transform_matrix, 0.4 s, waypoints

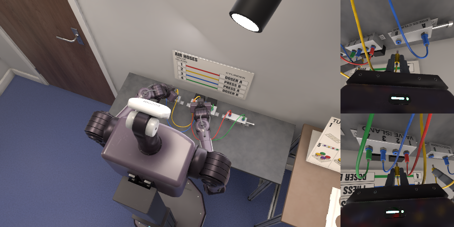R 550 -15 118, 69 26 -68, -36 93 0, 13. L 552 135 117, 53 -24 -82, 42 91 0, 13. Base. Camera -203 -240 1642, 37 21 -90, 38 -92 -6
right matrix: -0.634 -0.355 0.687 0.550 -0.237 0.935 0.264 -0.015 -0.736 0.004 -0.677 0.118; gripper: 0.013
left matrix: -0.742 0.418 0.525 0.552 0.340 0.909 -0.242 0.135 -0.578 -0.001 -0.816 0.117; gripper: 0.013
base: 0.000 0.000 0.000

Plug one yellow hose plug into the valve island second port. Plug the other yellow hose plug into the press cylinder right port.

right matrix: -0.633 -0.356 0.687 0.550 -0.240 0.934 0.264 -0.015 -0.736 0.002 -0.677 0.099; gripper: 0.000
left matrix: -0.739 0.419 0.528 0.552 0.344 0.908 -0.239 0.136 -0.580 0.005 -0.815 0.099; gripper: 0.000
